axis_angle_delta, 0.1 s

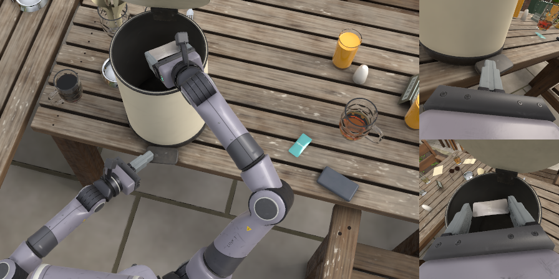R 526 -445 390, 87 -4 -50, -5 -100 0, 75. L 451 -317 32, 24 -94 -24, -97 -25 -1, 0. Camera -188 -157 1604, 35 -20 -92, -51 -86 -1

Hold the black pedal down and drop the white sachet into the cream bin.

right position: 1.2 0.9 -0.4; rotation: 0.00 0.00 1.00 2.0; gripper: 7.3
left position: 0.1 0.1 -0.7; rotation: 0.94 0.32 0.14 1.1
